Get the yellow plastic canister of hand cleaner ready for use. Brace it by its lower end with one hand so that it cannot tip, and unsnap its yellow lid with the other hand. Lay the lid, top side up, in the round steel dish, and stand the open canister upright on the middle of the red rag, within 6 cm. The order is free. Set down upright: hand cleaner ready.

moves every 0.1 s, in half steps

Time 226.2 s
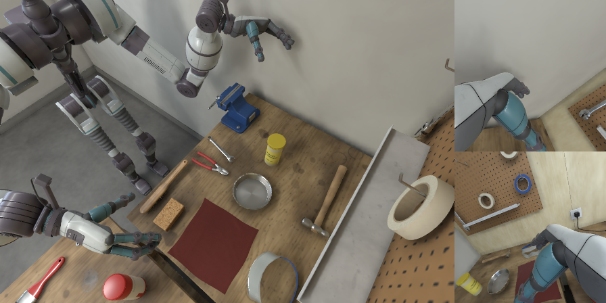C559 R441652290565560547561496421119t521486652i530630654m506630655e289676303 L539631428557537427424492436119t521513652i530370654m506370654e448714479

hold
L500498497504504502500
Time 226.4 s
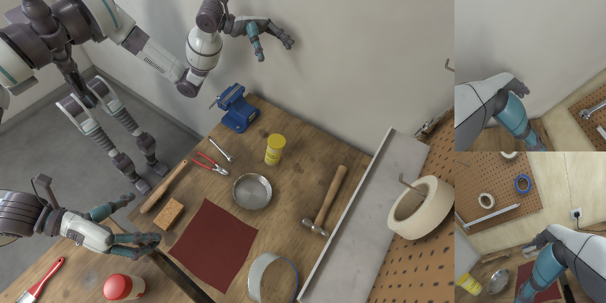C559 R441652290565560547561496421119t521486652i530630654m506630655e289676303 L539631428557537427424492436119t521513652i530370654m506370654e448714479

L501496492510508502500
L501492486515514502500
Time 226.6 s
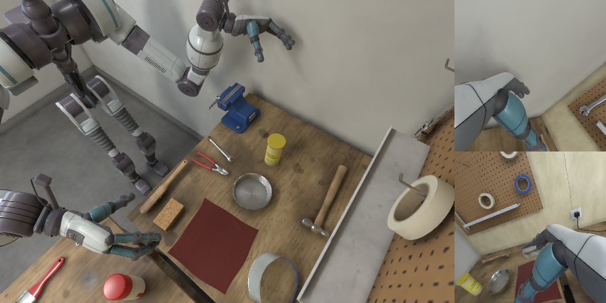C559 R441652290565560547561496421119t521486652i530630654m506630655e289676303 L539631427554541427421494438119t521513652i530370654m506370654e450712480

L501488480522520504500
L502488472527524506500
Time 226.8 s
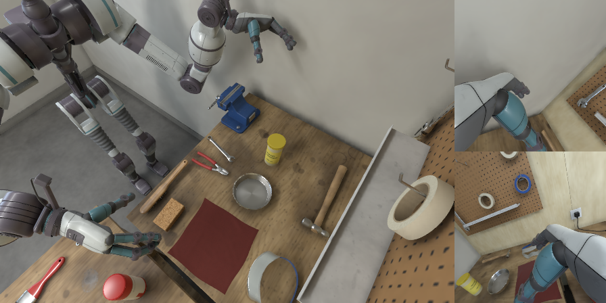C559 R441652290565560547561496421119t521486652i530630654m506630655e289676303 L539630424548549427417498444119t521513652i530370654m506370654e453709481

L500492463528526507500
L499494456526528509500
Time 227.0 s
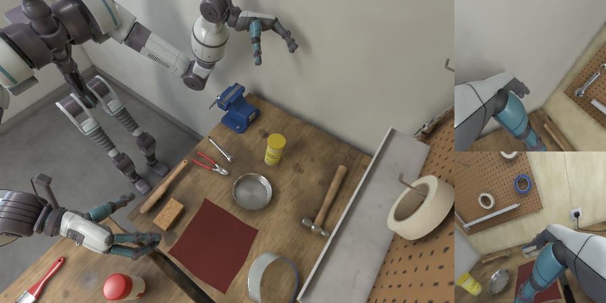C559 R441652290565560547561496421119t521486652i530630654m506630655e289676303 L539629420539557428412500453119t521514652i530370654m506370654e458704482

L500496449524530509500
L499502445522532507500
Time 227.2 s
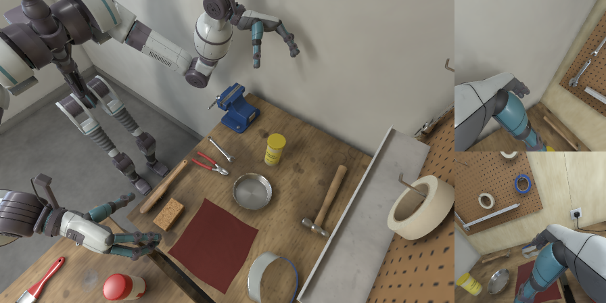C559 R441652290565560547561496421119t521486652i530630654m506630655e289676303 L538630415529564429407501463119t521514652i530370654m506370654e462700481

L498506440522532504500
R511506506500498500500 L497510442520534501500
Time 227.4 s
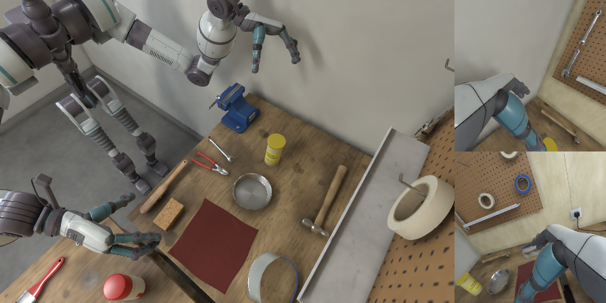C559 R441652290565560547561496421119t521486652i530630654m506630655e289676303 L537630409520571432403503474119t521514652i530370654m506370654e464696480

R529514517500494500500 L496516445517534498500
R552524532500490500500 L498520449516536497500
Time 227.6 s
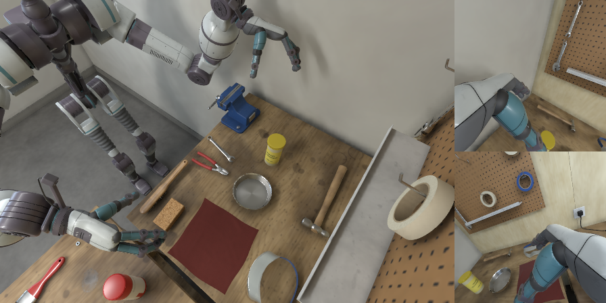C559 R445654293563560549564496423119t521486652i530630654m506630655e291677303 L536633403512575435401505487119t521514652i530370654m506370654e466694480

R571530541500488500500 L500522452514536495500
R582538548500486500500 L504524456513536494500
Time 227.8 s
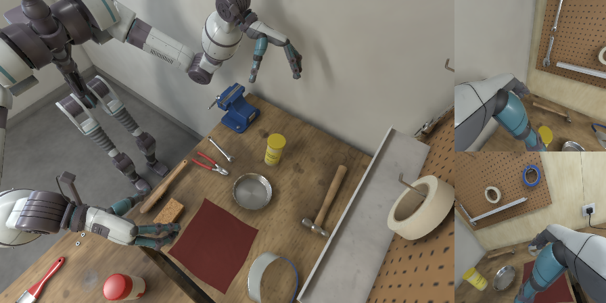C559 R453657297561560552567496426119t521486652i530630654m506630655e298679304 L536635398505578438400507501119t521514652i530370654m506370654e467692479

R586540552500484500500 L505528461515534492500
R587538554500484500500t500503501i500497501m500496500 L508526464513534491500t500497501i500503501m500504500
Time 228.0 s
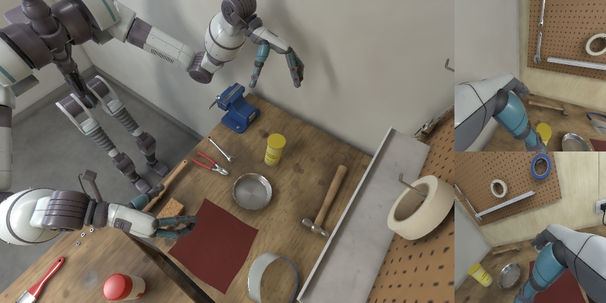C559 R462662303557560556572496431119t521486652i530630654m506630655e306682305 L536638394500582443401509514119t521513652i530370654m506370654e467691480

R586540555500486500500t500507501i500493501m500493500 L509526465513536491500t500493501i500507501m500507500
R586540555500486500500t500510501i500490501m500490500 L513530467515536492500t500490501i500510501m500510500
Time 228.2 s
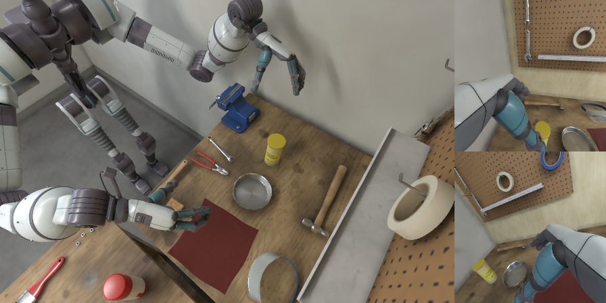C559 R471666309554560559576497435112t521492653i530623655m506625654e315684307 L537641391495585447404511527112t522508653i530377655m506375654e468689480

R587542554500488500500t500511500i500490500m500490500e585520527 L518530469516534494500t500494500i500510500m500505500
R587540554500488500500t500505500i500497500m500495500e586518531 L523532469514534495500t500495500i500503500m500505500
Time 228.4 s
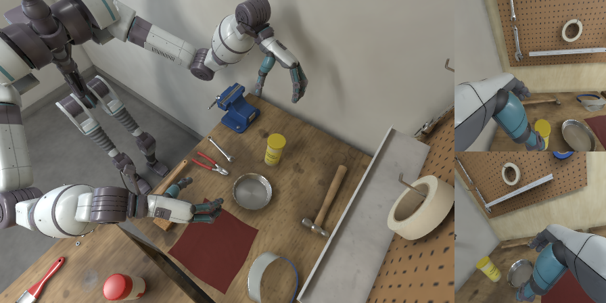C559 R480670315551560562579497438099t522499653i530617655m506618654e324685309 L539644388490588454409511540103t522504653i530383655m506379654e470687480

R587542557500488500500t500504500i500497500m500496500e583514534 L526532472514534495500t500499500i500499500m500501500
R586538558500488500500t500511501i500494500m500496500e582508532 L527532473517534495500t500486502i500507501m500506500
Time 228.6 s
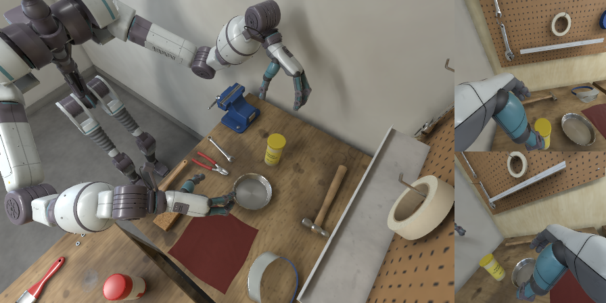C559 R489674321547560565582497443096t522500653i530616655m506617654e333687313 L542648385486591461415509552101t522502653i530381655m506381654e472683479

R584540559498488501500t500501500i500500499m500499500e581506535 L530532474519534497500t500498500i500501500m500502500
R584542556498490501500t500502500i500499500m500499500 L531534475517534498500t500494500i500502500m500502500
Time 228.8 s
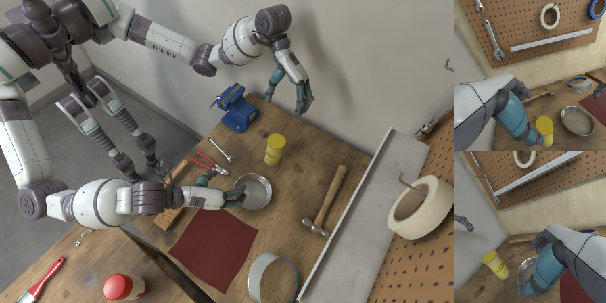C559 R498679328544560567585498447091t521504654i530615654m506615654e342688317 L545652383482593469422506563092t522497654i530385655m506383654e474679477

R586538558500490500500t500495499i500502500 L531532478517534498500t500481500i500511501m500507500
R584540559500490500500 L529534482517534498500t500499500i500500499m500502500
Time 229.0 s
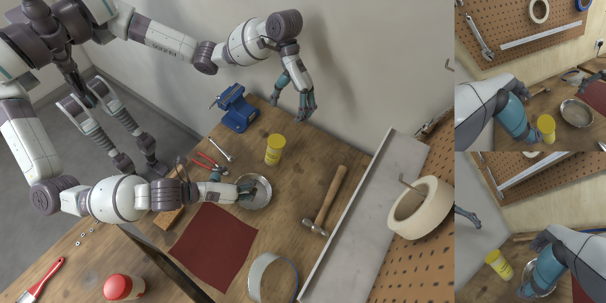C559 R507683334541560569587498450093t521502653i530615655m506615654e351687321 L548655381479595478431501573077t522487654i530391656m506387654e476674474

R583542561499492498500 L528534483516534500500t500509499i500496499m500499500
R581542559497492500500 L524534485514534501500m500496500
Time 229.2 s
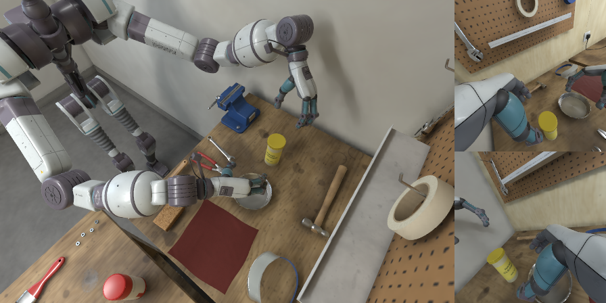C559 R516687340539560570588497453094t521501653i530615655m506615654e359687325 L550659380476596486441497581090t522496654i530385655m506385654e477668471

R580546560498492501500 L518538484511534501500
R576546556498494501500e573494556 L512546484504534499500
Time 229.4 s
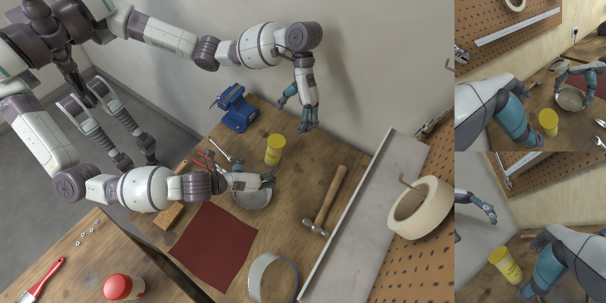C559 R524692347535561571590498457094t521500653i530615655m506615654e367686331 L552663378474596493452494588096t521500653i530384655m506384654e478663468

R568552552500496503500e566498557 L508554485497534497500
R553548542500498503500e552496547 L505550488492528497500
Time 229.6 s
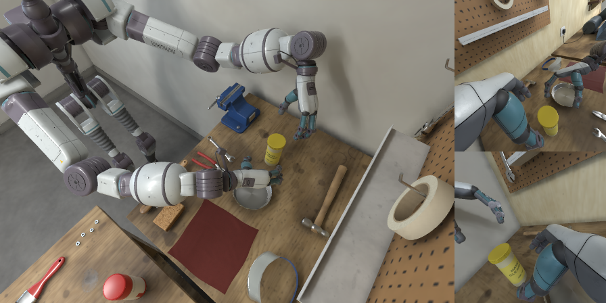C559 R531698352533561572591499458094t521500653i530615655m506615654e375685337 L553669377474597495464495593096t521500653i530384655m506384654e478662465

R538536531500498503500 L504538489490518495500
R520522517 L500522494492510497500
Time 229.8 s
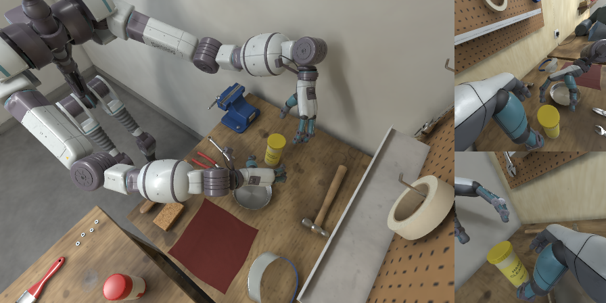C559 R534701355532561572591500459094t521500653i530615655m506615654e379684341 L553673376475597493469499595096t521500653i530384655m506384654e477663465

L497512497
hold
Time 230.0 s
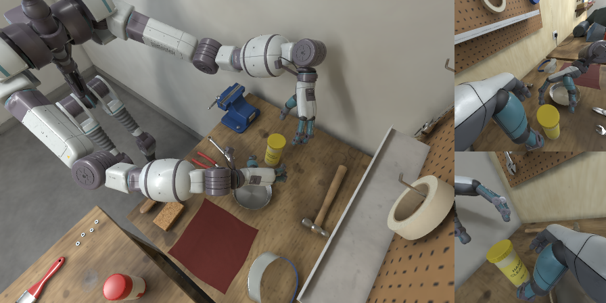C559 R535702355532561572591500459094t521500653i530615655m506615654e380684342 L553673376476597492470501595096t521500653i530384655m506384654e477664465

hold
R501502502t500502500
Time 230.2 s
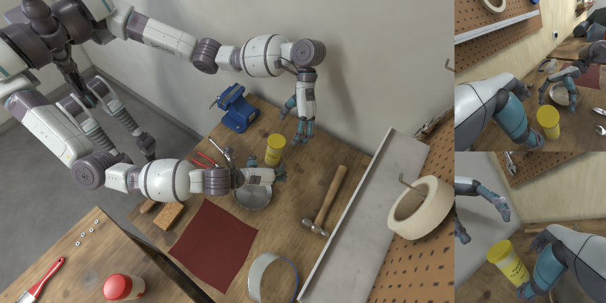C559 R534702355532561572591500459094t521500653i530615655m506615654e380684342 L553673375476597492470500595096t521500653i530384655m506384654e477664465

R508512515t500506500i500497500m500496500
R514522528t500507500i500496500m500495500 Lt500498500i500501500m500502500
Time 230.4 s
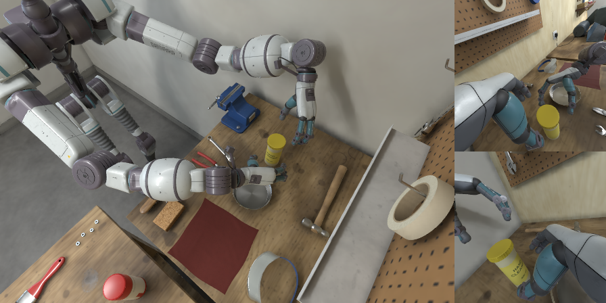C559 R535703357532561572591500459089t522504653i530614655m506613654e381684342 L553673375476597492470500595096t521500653i530384655m506384654e477664465

R521532542t500507500i500496500m500495500 L501500502t500494500i500505500m500505500
R525536550i500496500m500495500 L498502501
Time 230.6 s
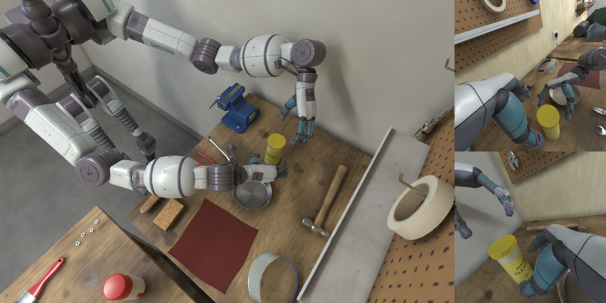C559 R538707362532561572591500459082t522508653i530611655m506610654e382685345 L553673376476597492470500595089t522496653i530387655m506387654e477664465

R524538551i500496500m500496500 L487516498i500505500m500504500
R521536545t500503500i500495500m500495500 L472534493t500490501i500506501m500503500
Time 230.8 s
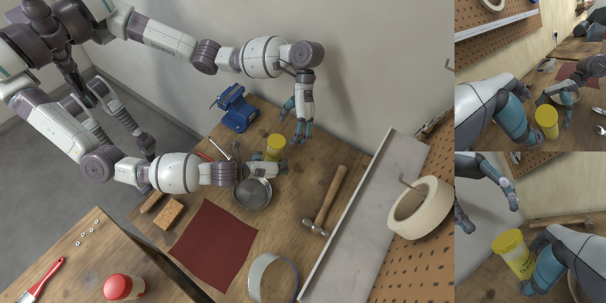C559 R540711367532561572591500459078t522509653i530609655m506607654e384686349 L551676375476597492470500595085t522494653i530390655m506389654e477666465

R518528535t500506500i500495500m500495500 L463548488t500499500i500501500m500501500
R514520528i500495500m500495500 L458552486t500494500i500504500m500502500
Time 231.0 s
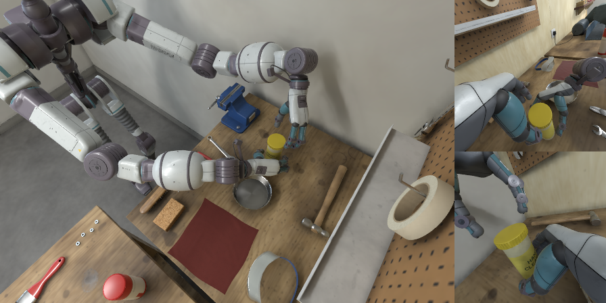C559 R542713370532561572591500459071t522513653i530605655m506604654e386687352 L547681374476597492469500595080t522491654i530392655m506390654e475671467

R506512513t500505500i500495500m500495500 L464548489t501482499i500512500m500507500
Rt500504500i500495500m500495500 L474534491t500499500i500501500m500503500
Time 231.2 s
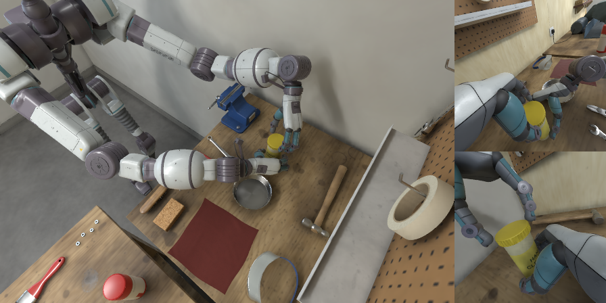C559 R543714372532561572591500459065t522515653i530602655m506601655e387687353 L543686373476597492470500595065t522482653i530398655m506394655e473677468

R500498500t500504500i500495500m500495500 L486518496t499502500i500500499m500504500
Rt500504500i500495500m500495500 Lt499504500m500505500
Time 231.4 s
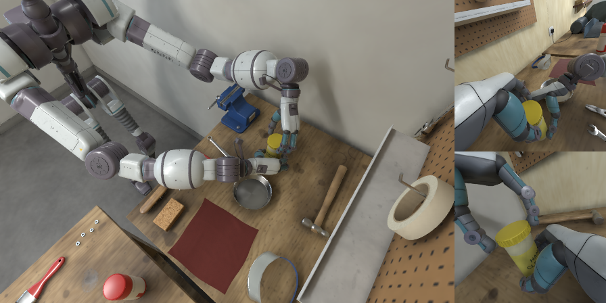C559 R543714372532561572591500459060t522518653i530599655m506598655e387687353 L542687372476597492469500595070t521486654i530396654m506395655e472679468

Rt500503500i500495500m500495500 Lt500502500i500499500
Rt500504501i500495500m499500500 Lm500505500
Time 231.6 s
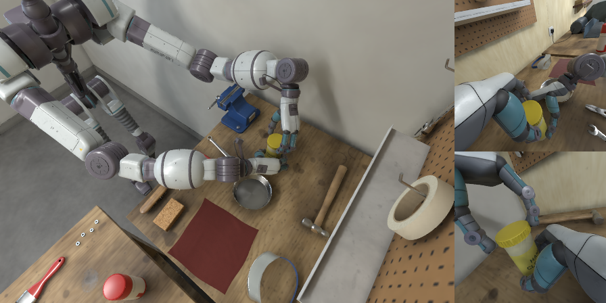C559 R543714372532561572591500459057t522519653i530596655m506596655e387687353 L542687372476597492470500595070t521487654i530395655m506398655e472679468

Rt500499501i500495500m500501500 Lt501485499i500511500m500504499
Rt500499500i500495500 Lt502468495i500523498m500509498
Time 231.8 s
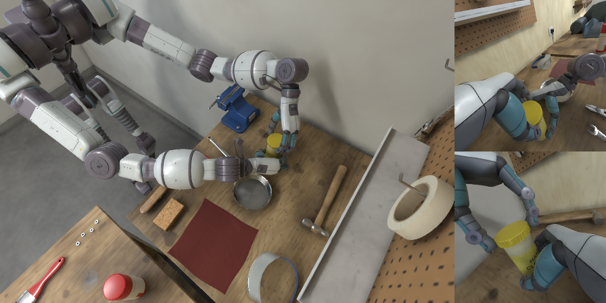C559 R543714372532561572591500459056t522519654i530594655m506597655e387687353 L542687372476597492470500595062t522482653i530400655m506399654e472679468

Rt500508499i500495499m500496499 Lt503457489i500530495m500513497
Rt502526495i500486497m500490498 Lm500514497
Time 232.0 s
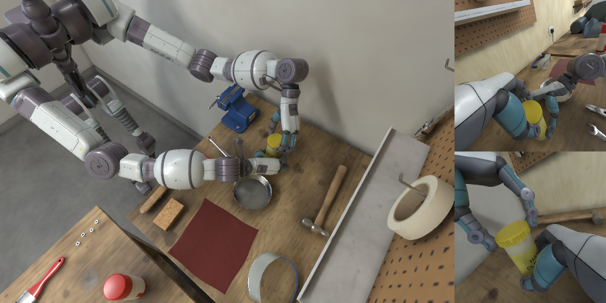C559 R543714372532561572591500459054t521520653i530592655m506595654e387687353 L542687373476597492470500595059t522479653i531401655m506400654e472679468

Rt503542489i500476494m500486496 Lt503457488i499531493m500519496
Rt504544487i500473493m500486496
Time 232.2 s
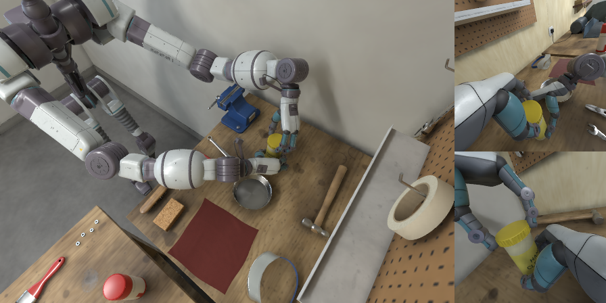C559 R543714372532562572591500459051t521522653i530592654m506595654e387687353 L542687373476597492470500595058t521479653i531401655m505400654e472679468

Rt504545486i499471492m501484496
hold
R500502500 L500498500
R500504500 L500494500
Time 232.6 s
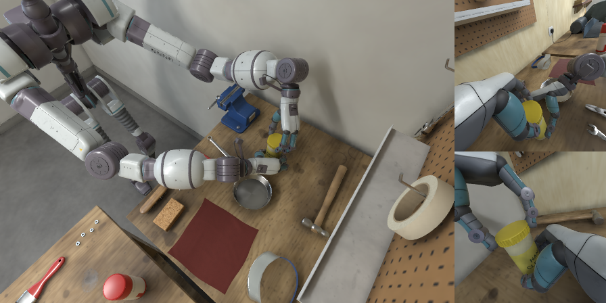C559 R543714372532562572591500459051t521522653i529592654m506595654e387687353 L542687372476597492470500595058t521480653i531402655m505401654e472679468

R500508500 L500490500
R500510500 L500482500
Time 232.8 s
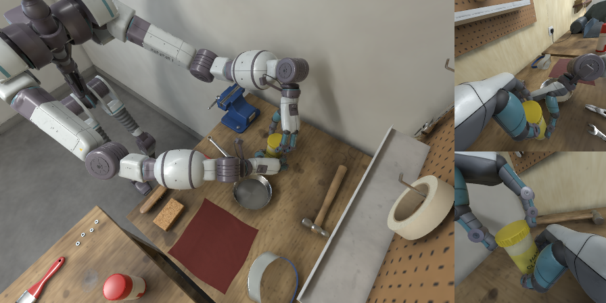C559 R543714372533561572591500459051t522522653i530592654m506594654e387687353 L542687372475597492470500595058t520480653i531402655m505401654e472679468

R500512500 L500472500
R498510501 L501468502
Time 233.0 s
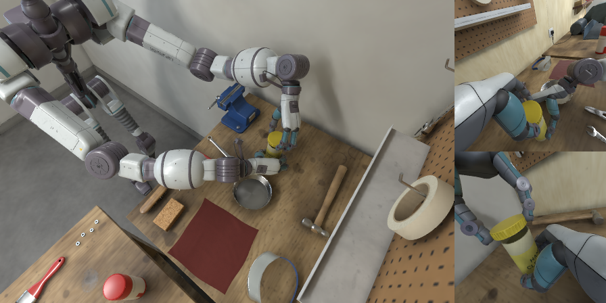C559 R543714372533561572591499459051t522522653i530592654m506595654e387687353 L542683373476597492470501595058t521480653i531402654m505401654e472678468

R500508500 L501470502
R502504499 L503466500
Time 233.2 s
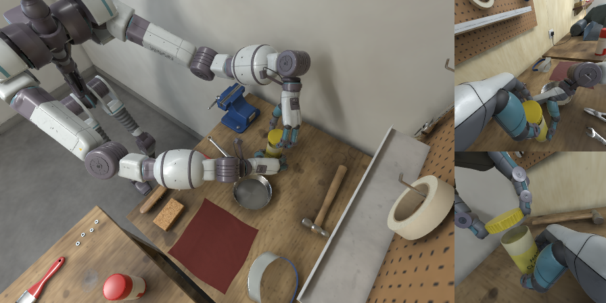C559 R543714372533561572591499459051t522522653i530592654m506594654e387687353 L542679373476597492470500595058t521480653i531402654m505401654e473676468

R502502499 L502466499
L502476499
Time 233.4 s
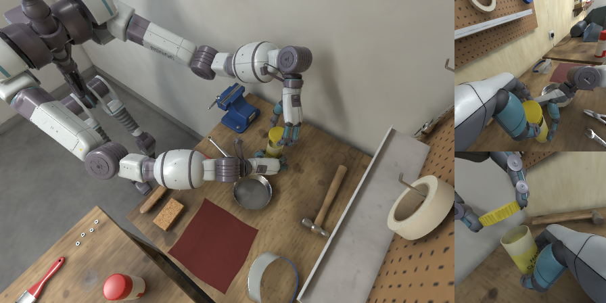C559 R543714372533561572591500459051t522522653i530592654m506594654e387687353 L542676373476597492470500595058t521480653i531402654m505401654e474674467

hold
hold
hold
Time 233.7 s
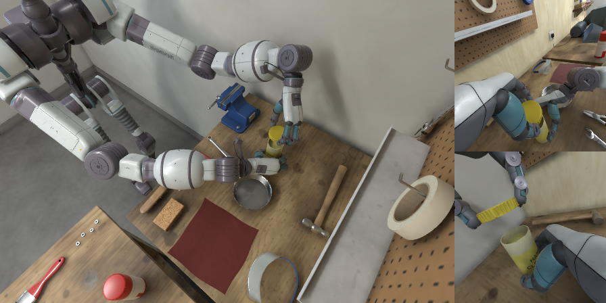C559 R542714372533561572591500459051t522522653i530592654m506594654e387687353 L542675373476597492470500595058t521480653i531402654m505401654e474673467

hold
hold
Rt503540489i500475494m500486497 L500476500t504461490i498526495m502515497
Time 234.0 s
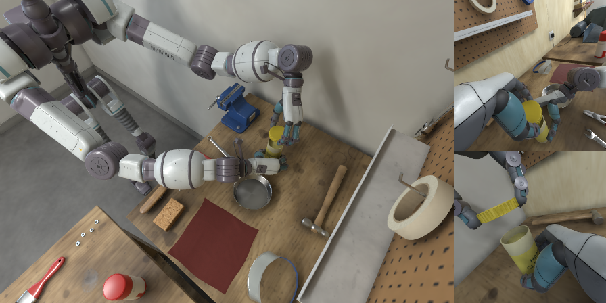C559 R543714372533561572591500459051t522522653i529592654m506594654e387687353 L542676373476597492470500595058t521480653i531402654m505401654e474673467

R500498500t503536491i500477495m500487497 L500450497500498500500t504465491i498523495m502514497
R500482500t502533491i500479495m500488497 L492432485500490500500t503468492i499522496m502513497
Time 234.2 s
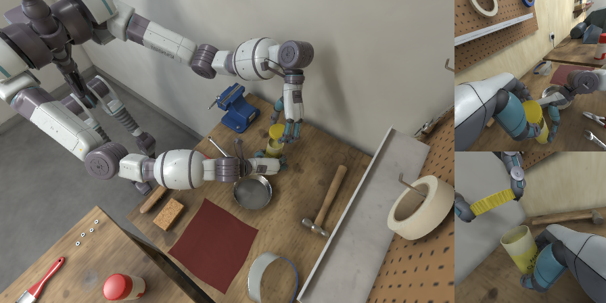C559 R543714372533562572591500459051t522522653i530592654m506595654e387687353 L542670372476597492469500595059t522480654i530402654m505401654e475671466

R500462500t502532493i499480496 L481438472501482502500t502469493i499521497m501512498
R499438496t502530493i499481496m500488498e498486486 L471464458502472499500t502470494i499519497
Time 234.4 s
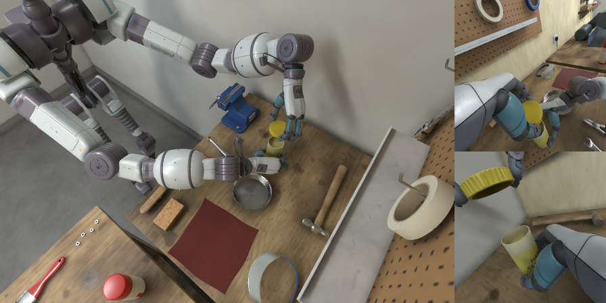C559 R543711372532561572591500459051t521522653i530592654m506595654e387686352 L541664370476597491463500593059t522481653i530402654m506401654e475669464

R490430485500504500500t502529494m501489498e491488478 L465492451502466499500t502471494m501511498
R471442461500508500500i500482496 L464512449502464499500t502472494i499518497
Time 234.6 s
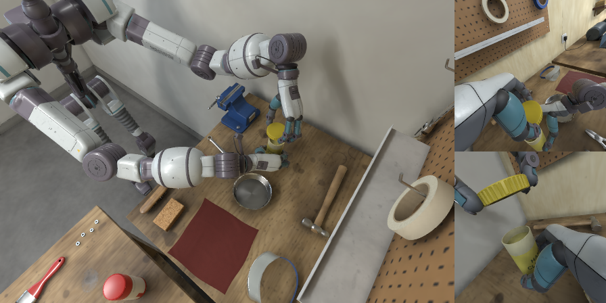C559 R542704371533561572591500458051t521521653i529592654m505595655e386685350 L537663365478597488452499588059t522481653i530402654m506401654e474671463

R454458436500512500500t503528494 L469512453502464499500
R440482420500518500500 L470514454502462499500t501473495
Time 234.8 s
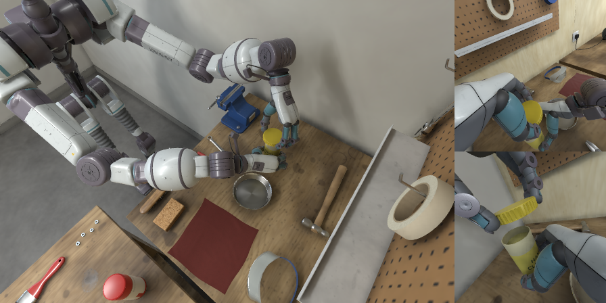C559 R538700364536562570589500454051t521521653i530592654m506595655e381686344 L534664360480597486440499580059t522481653i530402654m506401654e472674461

R435492414500522500500i500483496 L470512457502462499500
R432498413500524500500e424534453 L471512461502464499500
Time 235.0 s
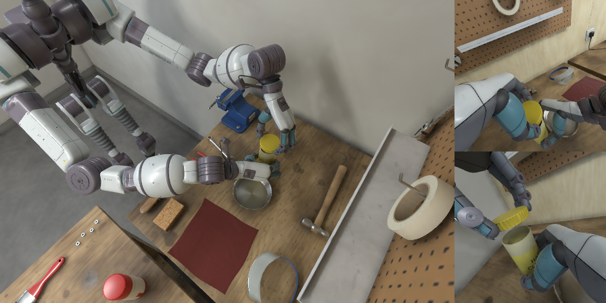C559 R531699355542562566584500446051t521521653i530592654m506595655e372688337 L531665355482597484430499571059t522481653i530402654m506401654e470677459

R434496416502524499500 L474514464502464499500t501473495m501510498
R436500418500526500500 L475520466502464499500
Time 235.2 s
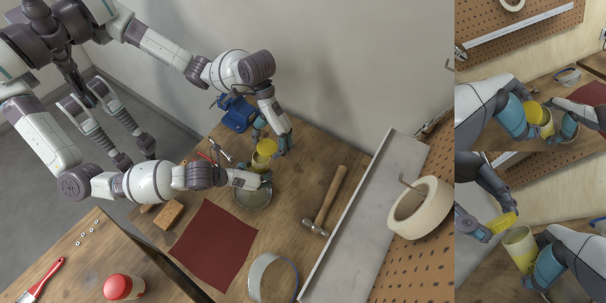C559 R524699346548562562579500439051t521521653i530592654m506595655e364692333 L529667351485597482421498561059t522481653i530402654m506401654e468680456

R436498415500526500500 L477520467502464499500
R433500415500526500500e432526477 L477524467502464499500
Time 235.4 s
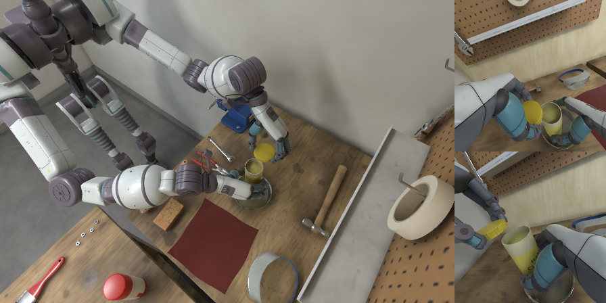C559 R518699337554562557573500431051t521521653i530592654m506595655e357694329 L527669347487597481413499550059t522481653i530402654m506401654e465681453

R433500415501528502500 L478528469502464499500
R434498416500528500500 L481530472502464499500
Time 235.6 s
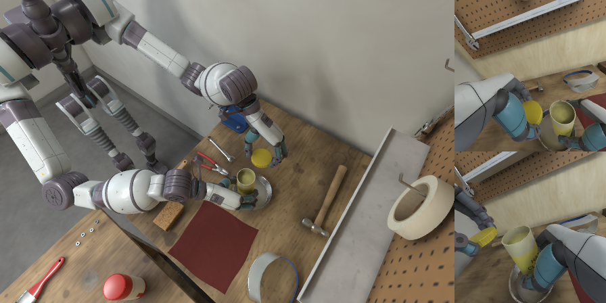C559 R511699327560562551565500424051t521521653i530592654m506595655e349698328 L524672344490597480407499537059t522481653i530402654m506401654e463683450

R437498417500526500500 L480536475502464499500e483512475
R437502417500524500500 L482538476503462500500e491504484
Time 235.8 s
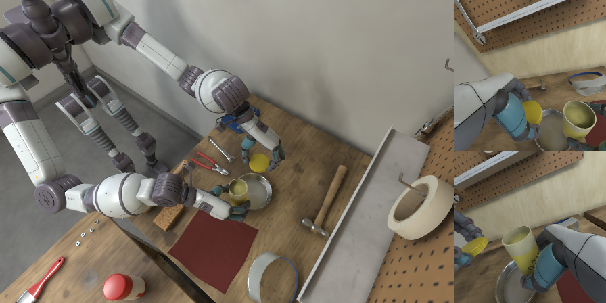C559 R504699318565561545557500418051t521521653i530592654m506595655e343700326 L522675341493598479403499525059t522481653i530402654m506401654e461685448

R439498415500522500500 L484540479503462500500e498494489
R437498414500520500500 L487542482502464499500e501490492
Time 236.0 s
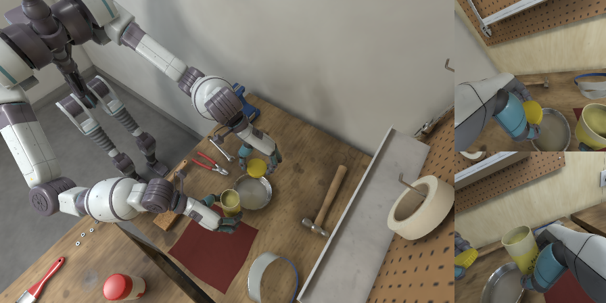C559 R498699309568561540550500414051t521521653i530592654m506595655e337701324 L521680339496598479401498510059t522481653i530402654m506401654e461684446

R437498417500516500500 L488548484502464499500e499492490
R440508420500510503500 L489554488503464500500e490502480
